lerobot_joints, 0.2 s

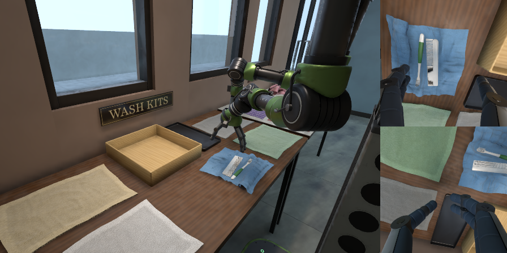R joints -16 -2 99 -40 -92 -98, 459 -185 185, 0 0 -100, -35 94 0, 24, tips 0 -21 145, 12 21 147, -12 20 146. L joints -46 -12 96 -37 -62 -116, 368 18 117, 3 1 -100, 99 12 3, 126, tips 0 74 146, 12 -73 147, -12 -73 147. Torso joints 842. Base. Camera -16 749 546, 58 -71 -41, -76 -64 4
{"right_j1.pos": -16.1, "right_j2.pos": -2.3, "right_j3.pos": 98.7, "right_j4.pos": -39.7, "right_j5.pos": -92.1, "right_j6.pos": -97.6, "right_grip.pos": 19, "right_thumb_x.pos": 0.0, "right_thumb_y.pos": -21.3, "right_thumb_z.pos": 145.4, "right_index_x.pos": 11.5, "right_index_y.pos": 20.7, "right_index_z.pos": 146.5, "right_middle_x.pos": -11.5, "right_middle_y.pos": 20.0, "right_middle_z.pos": 146.4, "left_j1.pos": -45.6, "left_j2.pos": -11.7, "left_j3.pos": 96.2, "left_j4.pos": -37.1, "left_j5.pos": -61.7, "left_j6.pos": -116.3, "left_grip.pos": 100, "left_thumb_x.pos": 0.0, "left_thumb_y.pos": 74.1, "left_thumb_z.pos": 146.0, "left_index_x.pos": 11.5, "left_index_y.pos": -72.6, "left_index_z.pos": 147.1, "left_middle_x.pos": -11.5, "left_middle_y.pos": -72.7, "left_middle_z.pos": 147.2, "t1.pos": 841.8, "forward.pos": 0.0, "left.pos": 0.0, "turn_left.pos": 0.0}

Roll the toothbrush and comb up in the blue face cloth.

{"right_j1.pos": -16.3, "right_j2.pos": -1.9, "right_j3.pos": 97.7, "right_j4.pos": -39.8, "right_j5.pos": -92.8, "right_j6.pos": -95.9, "right_grip.pos": 20, "right_thumb_x.pos": 0.0, "right_thumb_y.pos": -21.9, "right_thumb_z.pos": 145.5, "right_index_x.pos": 11.5, "right_index_y.pos": 20.2, "right_index_z.pos": 146.8, "right_middle_x.pos": -11.5, "right_middle_y.pos": 21.0, "right_middle_z.pos": 146.4, "left_j1.pos": -45.4, "left_j2.pos": -11.5, "left_j3.pos": 96.0, "left_j4.pos": -37.8, "left_j5.pos": -63.1, "left_j6.pos": -114.2, "left_grip.pos": 87, "left_thumb_x.pos": 0.0, "left_thumb_y.pos": 63.8, "left_thumb_z.pos": 145.1, "left_index_x.pos": 11.5, "left_index_y.pos": -62.2, "left_index_z.pos": 146.3, "left_middle_x.pos": -11.5, "left_middle_y.pos": -62.2, "left_middle_z.pos": 146.4, "t1.pos": 841.8, "forward.pos": -0.1, "left.pos": 0.0, "turn_left.pos": 0.0}
